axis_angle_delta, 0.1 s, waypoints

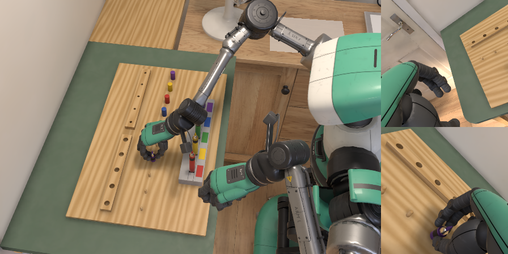R 610 17 41, 9 1 -100, 98 18 9, 11, tips 15 33 125, 24 60 125, 6 58 126, -10 40 66, -22 39 60. L 381 249 279, 0 -1 -100, -99 -15 1, 42, tips 15 -18 124, 23 -75 125, 6 -75 125, -10 -40 66, -21 -39 59. Base. Camera 387 698 1121, 9 -59 -80, -99 -15 0

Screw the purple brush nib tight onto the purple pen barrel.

right position: -0.8 -1.1 5.0; rotation: 0.25 0.05 -0.97 0.8; gripper: 1.0; thumb: -0.1 0.0 0.0; index: 0.0 -0.4 0.0; middle: 0.0 0.1 0.0; ring: 0.0 0.0 0.0; little: 0.0 0.0 -0.1
left position: 0.0 0.0 -0.1; thumb: 0.0 0.1 0.0; index: 0.0 0.0 0.0; middle: 0.0 0.0 0.0; ring: 0.0 0.0 0.0; little: 0.0 0.0 0.0
base: 0.0 0.0 0.0
